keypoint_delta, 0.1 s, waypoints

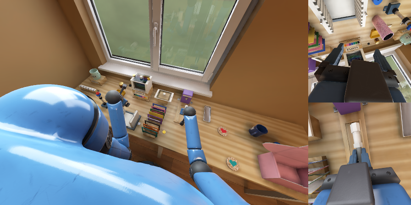R 263 749 455, 17 86 48, 94 1 -34, 15. L -233 597 474, -8 83 55, -80 -38 46, 94. Base. Camera 842, 0 79 61, 100 0 0

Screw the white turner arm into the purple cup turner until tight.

R495493539515501492487501502 L500500500 B500500500
